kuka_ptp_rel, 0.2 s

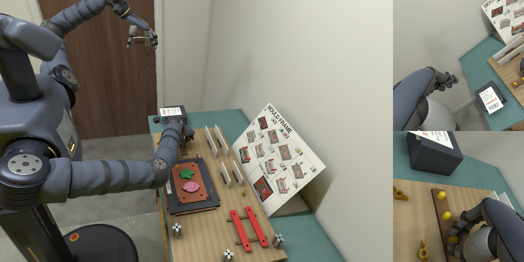R joints 68 -10 -89 61 49 -49 30, 539 234 41, 2 3 -100, 65 76 3, 7, tips 15 33 125, 24 56 126, 7 55 126, -10 40 66, -21 40 59. L joints 37 109 -2 108 108 -83 17, 385 452 450, 0 0 -100, -100 0 0, 96, tips 15 12 123, 21 -106 124, 4 -106 125, -13 -107 122, -28 -104 102. Torso joints 709. Base. Camera 328 -667 847, 23 75 -62, 97 -24 7

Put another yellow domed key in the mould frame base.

R: PTP_REL {A1 0.06, A2 0.03, A3 0.03, A4 0.12, A5 -0.01, A6 -0.09, A7 0.05}
R: GRIP(0.0)
R: SET_thumb({thumb_x 0.1, thumb_y 1.9, thumb_z -0.5})
R: SET_middle({middle_x -0.1, middle_y -1.1, middle_z -0.4})
R: SET_ring({ring_x 0.0, ring_y 0.0, ring_z -1.4})
R: SET_little({little_x -0.1, little_y 0.0, little_z -1.5})
L: PTP_REL {A1 0.08, A2 0.00, A3 -0.04, A4 0.02, A5 0.00, A6 -0.02, A7 0.01}
